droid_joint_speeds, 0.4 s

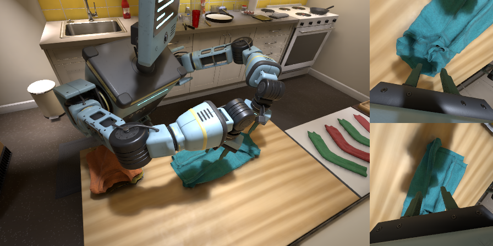R joints 137 7 -89 71 -71 103 -40, 528 -8 107, -19 -5 -98, -94 -28 20, 46. L joints 151 35 -112 87 121 -89 -28, 542 196 102, -18 -7 -98, -95 -25 19, 46. Torso joints 272. Base. Camera 711 -414 648, -47 57 -68, 75 66 4

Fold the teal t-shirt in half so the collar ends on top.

[0.00, -0.29, 0.00, -0.40, -0.13, -0.02, -0.44, 0.58, 0.10, 0.20, -0.03, 0.30, -0.08, 0.14, 0.41, 0.58, 0.000, 0.000, 0.000, 0.000]
